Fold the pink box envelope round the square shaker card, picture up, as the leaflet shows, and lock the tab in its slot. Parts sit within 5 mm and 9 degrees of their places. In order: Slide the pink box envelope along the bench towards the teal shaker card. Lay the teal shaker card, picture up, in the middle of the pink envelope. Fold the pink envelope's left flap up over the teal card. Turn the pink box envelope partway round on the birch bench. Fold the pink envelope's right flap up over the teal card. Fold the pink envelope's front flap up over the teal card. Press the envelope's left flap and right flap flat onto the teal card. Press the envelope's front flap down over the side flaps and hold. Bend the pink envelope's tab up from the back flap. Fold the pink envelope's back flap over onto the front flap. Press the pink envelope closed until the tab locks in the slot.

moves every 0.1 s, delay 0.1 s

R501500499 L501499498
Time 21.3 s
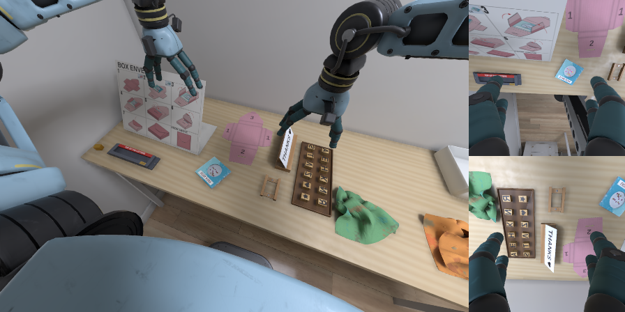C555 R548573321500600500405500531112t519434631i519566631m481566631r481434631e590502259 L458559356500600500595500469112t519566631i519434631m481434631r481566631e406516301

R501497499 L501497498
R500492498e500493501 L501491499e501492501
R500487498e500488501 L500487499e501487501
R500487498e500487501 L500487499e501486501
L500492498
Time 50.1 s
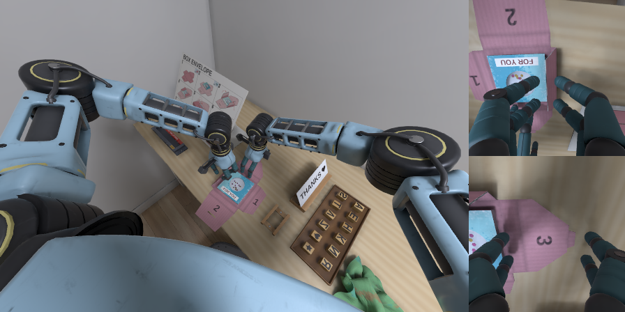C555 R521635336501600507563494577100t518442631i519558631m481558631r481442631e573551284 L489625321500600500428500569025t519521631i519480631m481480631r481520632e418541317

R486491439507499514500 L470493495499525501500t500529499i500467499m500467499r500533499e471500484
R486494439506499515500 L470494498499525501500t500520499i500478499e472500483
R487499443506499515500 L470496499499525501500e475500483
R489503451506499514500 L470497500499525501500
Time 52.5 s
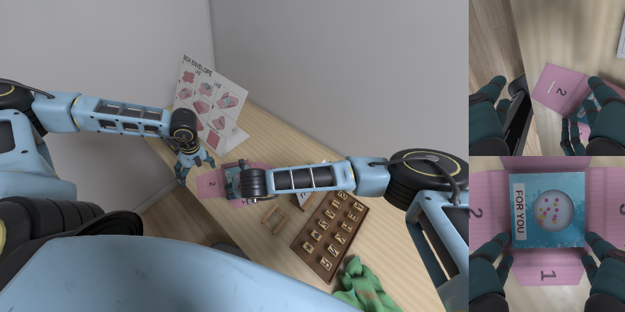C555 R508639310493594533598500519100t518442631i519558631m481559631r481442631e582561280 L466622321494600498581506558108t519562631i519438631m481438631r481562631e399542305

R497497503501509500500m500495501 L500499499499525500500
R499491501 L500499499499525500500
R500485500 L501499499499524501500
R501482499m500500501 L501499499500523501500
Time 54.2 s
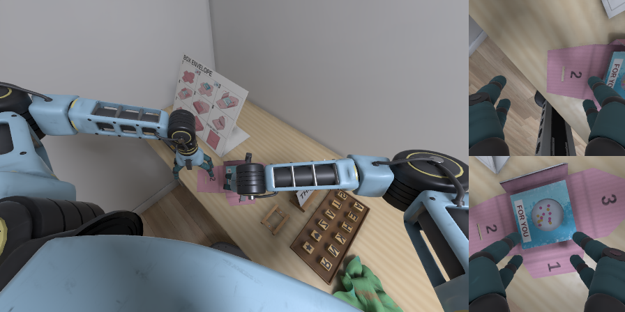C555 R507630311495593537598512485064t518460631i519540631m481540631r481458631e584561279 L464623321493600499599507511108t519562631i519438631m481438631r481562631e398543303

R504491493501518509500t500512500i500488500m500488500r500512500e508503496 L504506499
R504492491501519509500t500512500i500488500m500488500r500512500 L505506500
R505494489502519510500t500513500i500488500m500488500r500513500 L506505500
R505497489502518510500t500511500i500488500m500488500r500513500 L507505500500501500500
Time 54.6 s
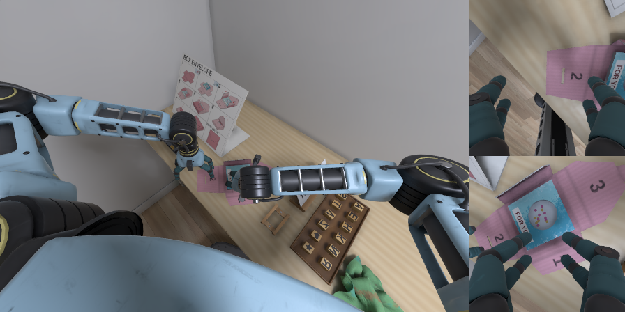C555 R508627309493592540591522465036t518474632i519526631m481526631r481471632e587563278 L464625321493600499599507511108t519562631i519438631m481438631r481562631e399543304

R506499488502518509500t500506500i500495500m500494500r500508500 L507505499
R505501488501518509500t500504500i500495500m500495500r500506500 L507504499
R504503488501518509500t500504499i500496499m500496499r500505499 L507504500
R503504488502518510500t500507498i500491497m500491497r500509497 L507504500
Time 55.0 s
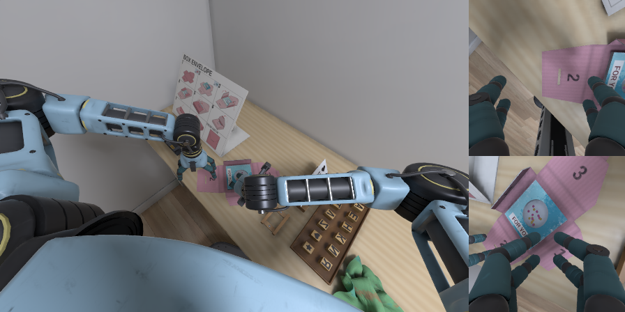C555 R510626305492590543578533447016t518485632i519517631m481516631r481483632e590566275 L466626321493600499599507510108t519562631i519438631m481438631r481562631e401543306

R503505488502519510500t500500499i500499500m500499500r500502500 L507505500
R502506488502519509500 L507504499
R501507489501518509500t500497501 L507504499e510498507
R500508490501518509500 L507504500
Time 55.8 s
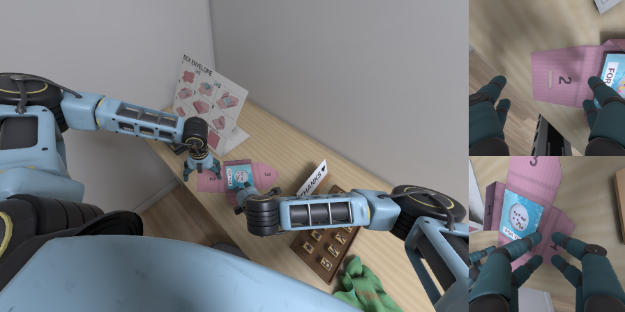C555 R510630299492587549543548423012t518486631i519514631m481514631r481486631e591578269 L470630322493600499599507510108t519562631i519438631m481438631r481562631e406543310

R498508492502518509500e495509497 L505503499
R498508493501517509500e494503502 L504503500
R497507495501514508500e494498505 L504504500
R497506495501510505500e494496507 L503510500
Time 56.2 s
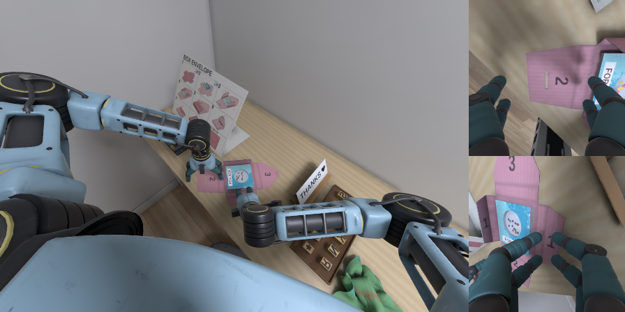C555 R510633297494585553517553417012t518486631i519514631m481514631r481486631e589582268 L472631322493600500599507509108t519562631i519438631m481438631r481562631e408544312

R498505496e495494507 L502517499
R498505496e496493507 L501521499
R498505497e496493506 L500521498
R499508498e497493506 L500519499
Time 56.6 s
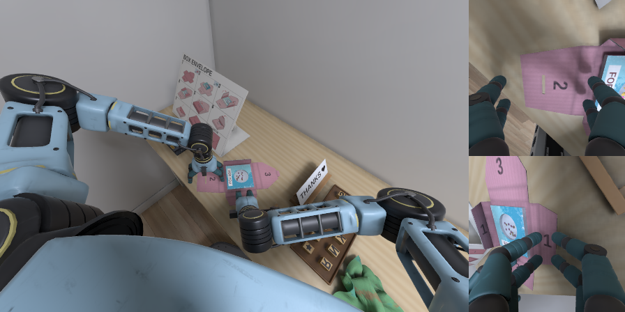C555 R509635295495584554508555417012t518486631i519514631m481514631r481486631e587580270 L473636322493600500599507509108t519562631i519438631m481438631r481562631e410546313

R499510500e497494505 L500517498
R500508503e498496504 L500514499
R500505507 L500513499499500502500
R501502509 Lt500499501
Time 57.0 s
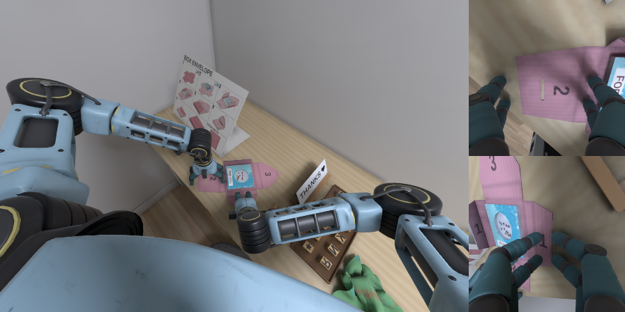C555 R508638296495584555508555417012t518486631i519514631m481514631r481486631e586578273 L473640323496600501599504509109t519563630i519438631m481438631r481562631e410547314

R501501509 Lr500500501
hold
Rm500502501
Ri500501501
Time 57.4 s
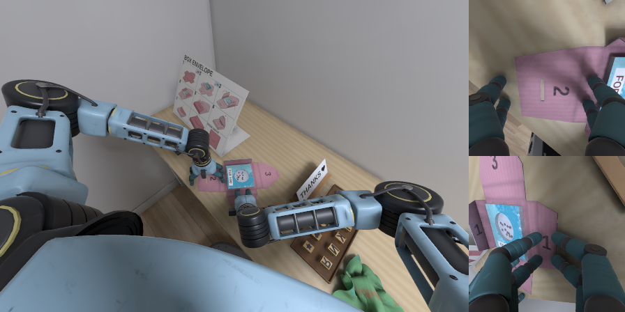C555 R508638298495584554508555417011t518486631i519514631m481514631r481486631e586578274 L474640323499600501600501510108t519562631i519438631m481438631r481561631e409548313

hold
Lt499499501
hold
R502500503502500501500 Lr500501500
R502497503504500501500
R502493503506500501500i500501500m500501500 Lr500502500
R502491503507500501500e499493504
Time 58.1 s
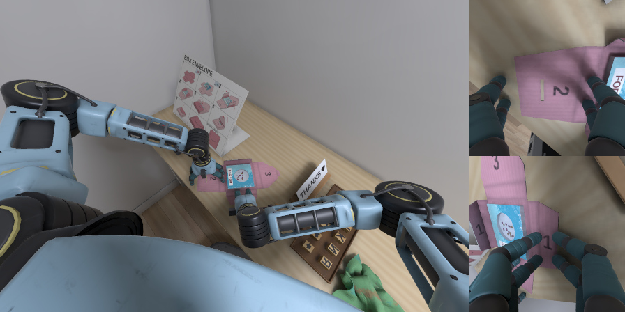C555 R508638299495583556508556417013t518486631i519515632m481515632r481486631e586577274 L474640323499600501600501510108t519562631i519438631m481438631r481561631e409548313

R501490504506500501500i500498499m500498499e498489507
R501490507e497486508
R500491509501500500500i500496499m500496499e498487507
R500493512498500500500i500495499m500495499e499488506
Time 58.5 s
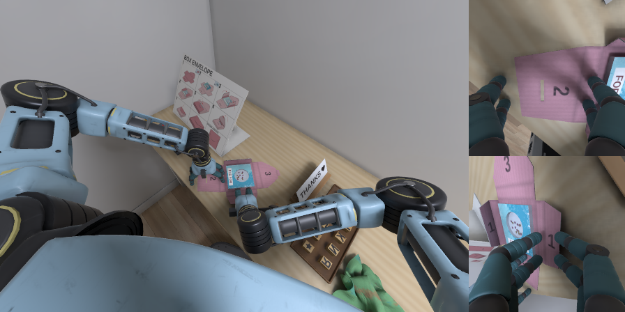C555 R508635299494579561507561421016t518486631i519518632m481518632r481486631e586575275 L473640323499600501600501510108t519562631i519438631m481438631r481561631e409548313

R500493509496500500500i500493498m500493498 Lr500502500
R501490503494500499500m500492498
R502494494494500499500i500493498m500493498 Lt499498500
R502503486i500495499m500495499
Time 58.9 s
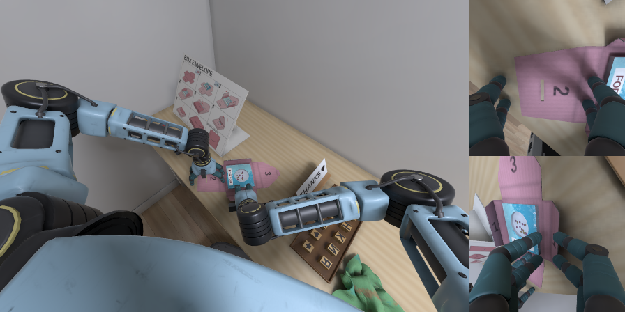C555 R508632301494582557508557418012t518486631i519515631m481515631r481486631e586571277 L473640323499600501600501510108t519562631i519438631m481438631r481561631e409548313

R503508485i500500501m500500501
R502507490i500502501m500502501
Ri500503501m500503501 Lr500503499
hold
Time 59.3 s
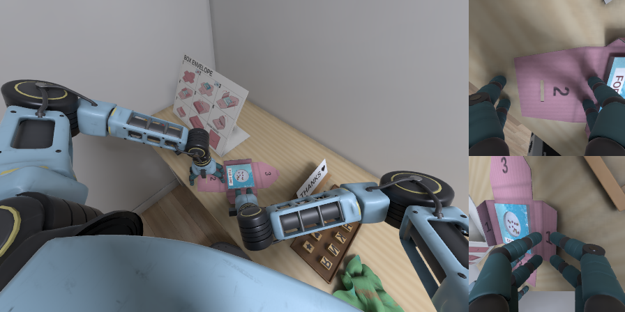C555 R509633296495584554508555417010t518486631i519512631m481512631r481486631e586572276 L474640323499600501600501509108t518562631i519438631m481438631r481561631e409548313

R501501500
hold
Lt500498502
hold
R502501501
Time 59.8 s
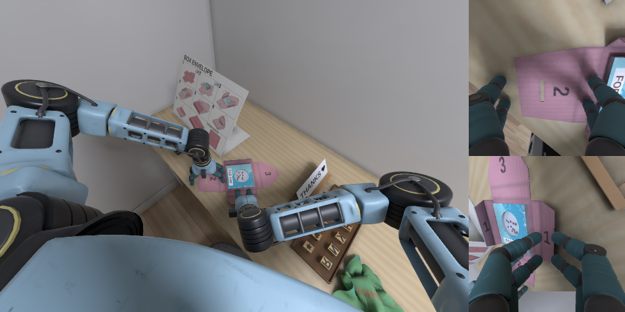C555 R509633296495584554508555417011t518486631i519514631m481514631r481486631e586572276 L474640323499600501600501509108t518562631i519438631m481438631r481562631e409548313

R502501502
Lt500497501
hold
hold
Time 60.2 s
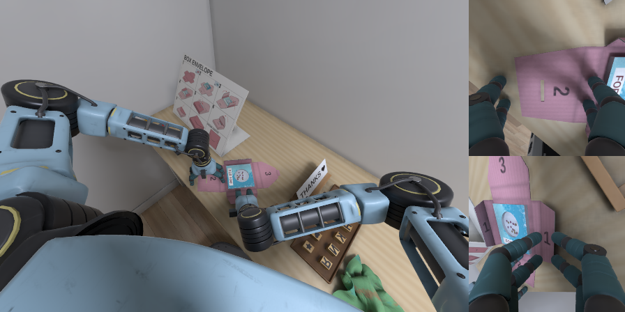C555 R509633296495584554508555417011t518486631i519514631m481514631r481486631e586572276 L474640323499600502600501510108t518562631i519438631m481438631r481562631e409548313

hold
R502505502 Lt500497501
R502508503 Lr500504499
R502509506
R501507507
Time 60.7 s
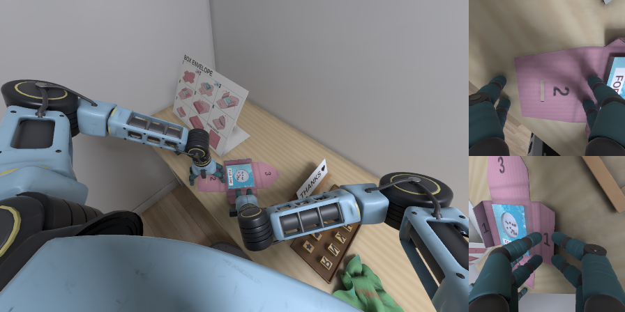C555 R509635297495584554508555417011t518486631i519514631m481514631r481486631e586573276 L474640323499600501600501509108t519562631i519438631m481438631r481561631e409548313

R501504508501499501500
R500501507502499501500
R501498506505500501500
R501495506508500501500 Lt500496502
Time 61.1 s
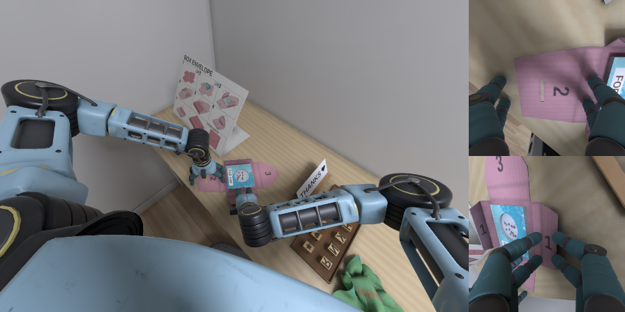C555 R509636299494583555508555417013t518486631i519515631m481515631r481486631e586573275 L474640323499600501600501509108t519562631i519438631m481438631r481562631e409548313

R500494507507500501500m500498499
R500493509i500496499m500496499
R500494511 L500510499
R500496512499500500500i500494498m500494498
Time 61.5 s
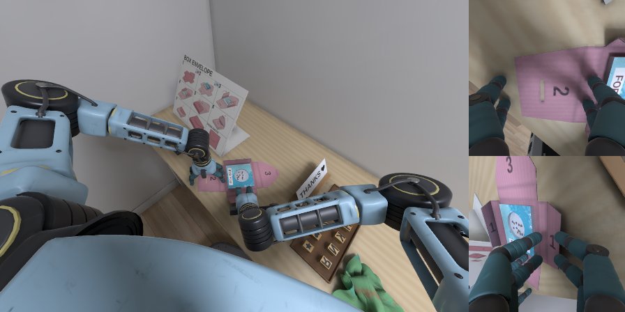C555 R509634300494580560508560421015t518486631i519518632m481518632r481486631e586573276 L473640323499600502599501510108t519562631i519438631m481438631r481561631e409548313

R500498513497500500500 Lr500505499
R500498513496500500500i500495499m500495499
R501495505495500500500i500497500m500497500
R502493495495500500500m500500501
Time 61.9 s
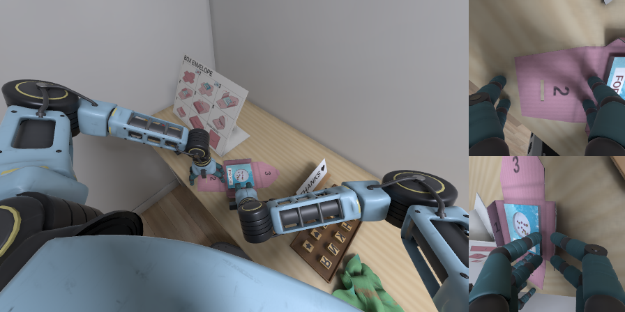C555 R509632303494581558509558419009t518486631i519511629m481511629r481486631e586571277 L473640323499600502599501510108t519562631i519438631m481438631r481562631e409548313

R503500485i500501501m500501501
R503509480i500501501m500502501
R503511485i500502501m500502501 Lt500495501
Ri500502501
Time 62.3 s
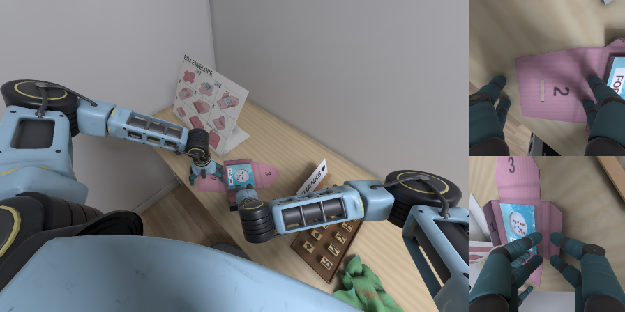C555 R509632299494584554509555417009t518486631i519512630m481512631r481486631e587571276 L474640323499600501600501509109t519563631i519438631m481438631r481562631e409548313

Ri500502500m500502500
hold
hold
hold
R501508500e497500501
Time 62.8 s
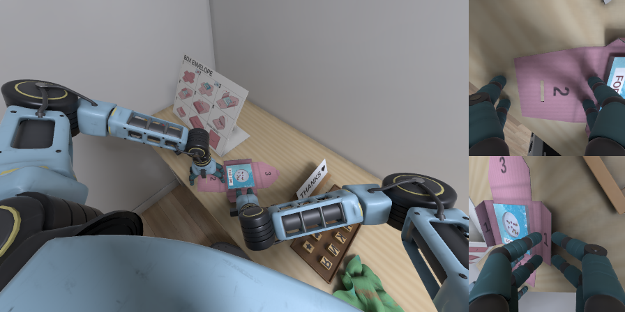C555 R509633297494584554509555417012t518486631i519514631m481514631r481486631e587573275 L474640323499600501600501509108t519562631i519438631m481438631r481562631e409548313

R501515501500501499500 Lt500495502r500506498
R500516509499501499500
R499510519497501500500
R499500522492500499500
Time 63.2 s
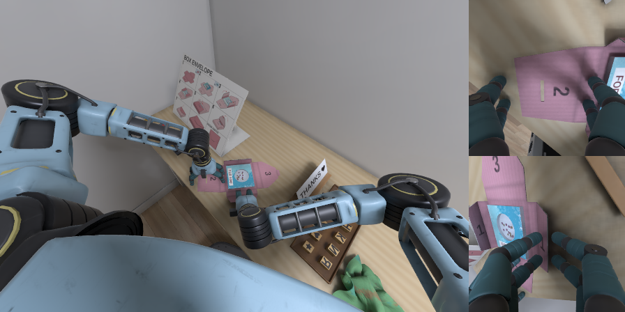C555 R509637298495584554508554416012t518486631i519514631m481514631r481486631e586573276 L474640323499600501600501509108t519562631i519438631m481438631r481562631e409548313

R499491521487500499500
R500487518483500499500
R500486517481500499500 Lt500494502
R499485521480500498500
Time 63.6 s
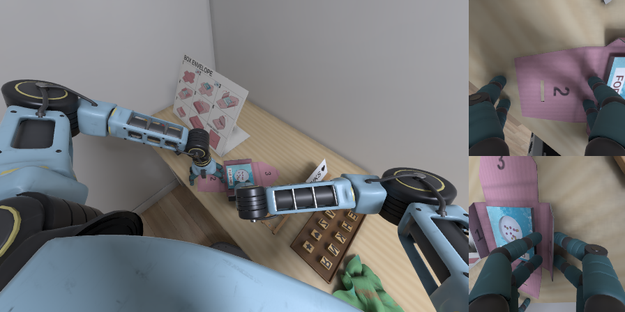C555 R509635305497591540509541409012t518486631i519515631m481515631r481486631e585571277 L474640323499600501600501509109t519563631i519438631m481438631r481562631e409548313

R498485525480500498500m500499500
R498489531479500498500i500499500
R498496534478500499500m500498500
R497507535478500499500
